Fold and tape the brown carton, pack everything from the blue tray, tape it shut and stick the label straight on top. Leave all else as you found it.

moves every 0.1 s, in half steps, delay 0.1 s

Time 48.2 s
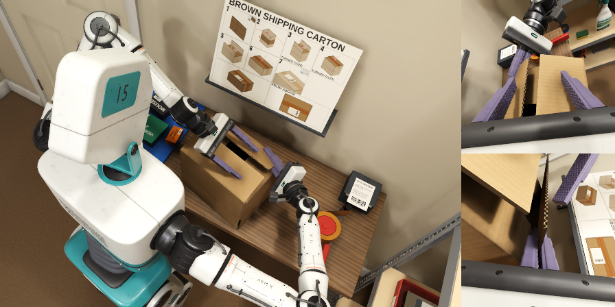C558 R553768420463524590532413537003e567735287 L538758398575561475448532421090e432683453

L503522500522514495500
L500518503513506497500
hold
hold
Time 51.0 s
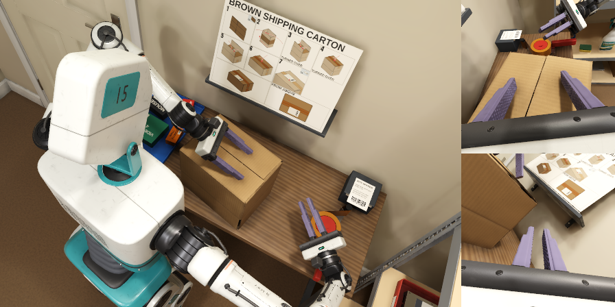C558 R587779379475495597579441517018e562733276 L537766402576560476469501405090e430699462

R559552447495538537500
R559558443496542540500
R559560443496544543500
R558564444496544543500
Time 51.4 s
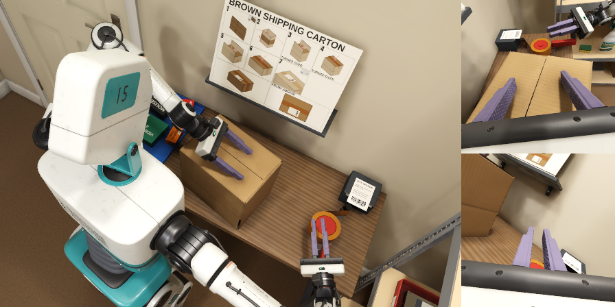C558 R600791366506495600594468492018e560734274 L537766402576560476469501405090e430700462

R554566449496542540500
R547566458497538539500
R537556471498530532500
R520532485499516517500
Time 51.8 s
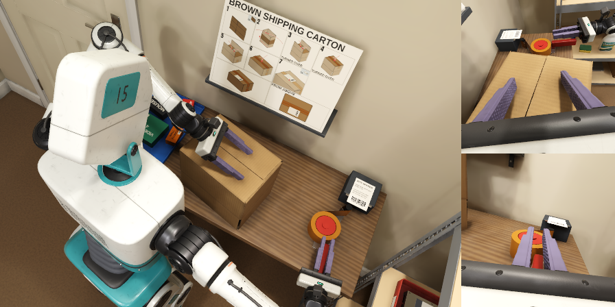C558 R611805356536503593593496464018e559735273 L537766402576560476469501405090e430700462

hold
hold
hold
hold
R502508501498500499532 L498516499500498503460
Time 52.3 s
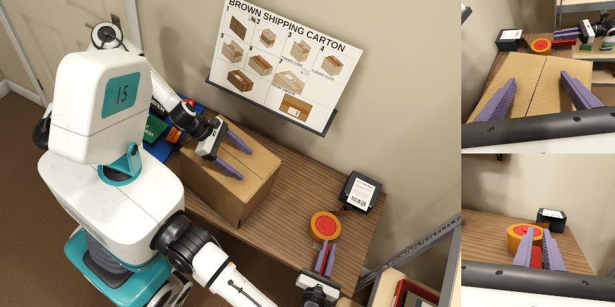C558 R612807355540505592592501460018e559736273 L537766402576560476469501405090e430700462

R502516501
R502518501 L498516496
R503520500 L498518496
R502534501e489538501 L498518496501498506500
